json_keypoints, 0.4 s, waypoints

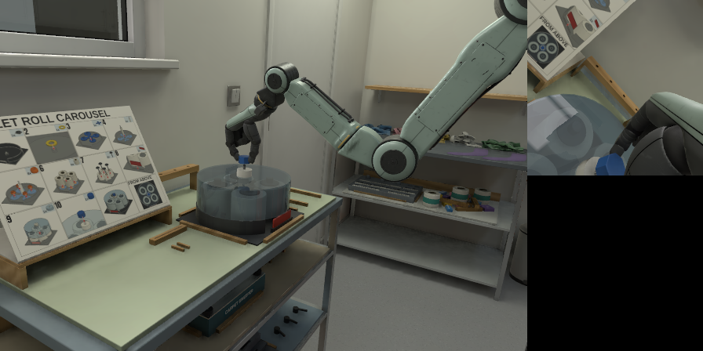R 701 74 1073, 1 -21 -98, 100 6 0, 15, tips 20 33 148, 20 80 150, 8 54 76, -13 51 68. Base. Camera 23 988 1342, 53 -80 -27, -82 -56 5
{"arm": {"points": [699.6, 99.0, 1190.4, 684.0, 73.2, 1073.0, 718.5, 75.4, 1073.0], "thumb": [19.7, 33.1, 148.0], "index": [20.3, 79.7, 149.5], "middle": [8.3, 53.9, 75.8], "ring": [-13.4, 51.4, 67.7]}, "base": [0.0, 0.0, 0.000]}

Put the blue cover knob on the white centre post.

{"arm": {"points": [698.5, 98.6, 1185.3, 690.2, 73.2, 1067.9, 710.1, 74.5, 1067.9], "thumb": [21.7, 52.9, 141.8], "index": [23.3, 59.6, 143.5], "middle": [8.2, 53.1, 76.5], "ring": [-13.4, 51.4, 67.6]}, "base": [-0.1, 0.0, 0.000]}
